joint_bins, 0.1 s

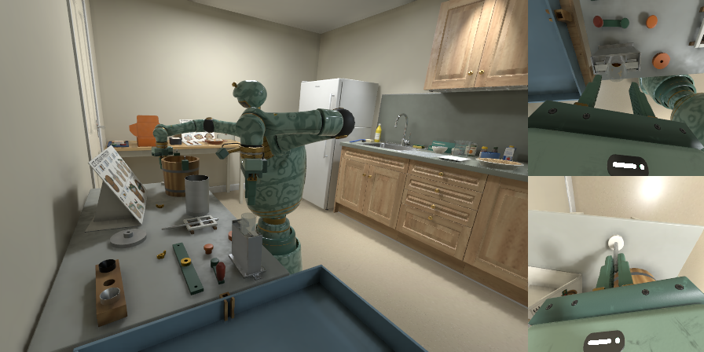R joints 111 33 -109 62 -107 96 -133, 646 -290 872, 0 -1 -100, -76 -65 1, 9. L joints 81 144 -66 131 143 -104 27, 166 525 984, 0 1 -100, 9 -100 -1, 50. Torso joints 222. Base. Camera 206 1200 1232, -11 -96 -26, -99 10 5

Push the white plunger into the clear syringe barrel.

131 128 127 129 128 131 127 14 128 128 128 128 128 128 128 116 128 128 128 128
